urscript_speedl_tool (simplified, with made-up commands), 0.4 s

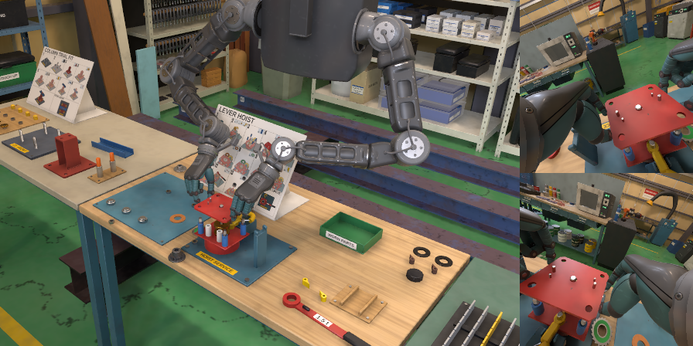R -151 813 1373, 17 95 -28, -64 -11 -76, 16, tips 14 25 124, 15 68 125, 7 43 73, -10 40 65. L -43 807 1288, -26 96 6, 57 10 81, 16, tips 10 -26 124, 14 -71 126, 6 -43 73, -10 -40 65. Base. Camera 947, 1 46 89, 100 -2 0

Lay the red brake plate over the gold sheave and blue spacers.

right: speedl(in_tool([-0.007, -0.002, 0.023, 0.00, 0.00, 0.00]), a=5)
right: rq_move(226)
right: set_thumb([-0.002, -0.003, 0.001])
right: set_index([-0.002, 0.005, 0.001])
right: set_middle([0.000, 0.000, -0.007])
right: set_ring([0.000, 0.000, -0.007])
left: speedl(in_tool([-0.005, 0.003, 0.023, 0.00, 0.00, 0.00]), a=5)
left: rq_move(212)
left: set_thumb([0.000, 0.000, 0.000])
left: set_index([0.000, 0.000, 0.000])
left: set_middle([0.000, 0.000, 0.000])
left: set_ring([0.000, 0.000, 0.000])
set_base([0.000, 0.000, 0.000])
